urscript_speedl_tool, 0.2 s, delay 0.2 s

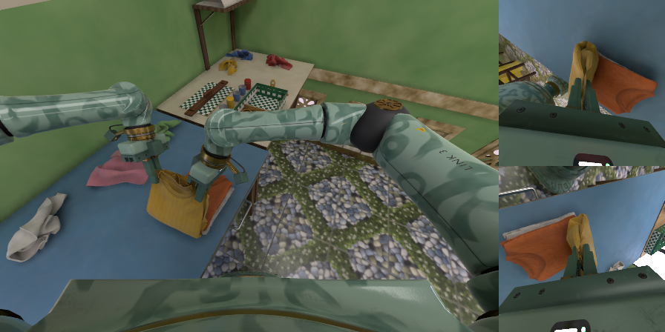R -133 421 201, -39 86 -34, -31 -47 -83, 7. L -273 419 256, 8 86 -51, 30 46 83, 5. Base. Head 0 54. Camera 1369, 0 81 58, 100 0 0

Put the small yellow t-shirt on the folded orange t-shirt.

speedl(in_tool([0.005, -0.098, 0.016, -0.08, -0.01, 0.01]), a=5) # right
rq_move(244) # right
speedl(in_tool([0.005, 0.100, 0.019, 0.10, 0.00, -0.02]), a=5) # left
rq_move(248) # left
set_base([0.000, 0.000, 0.00])
set_head([0.00, 0.00])
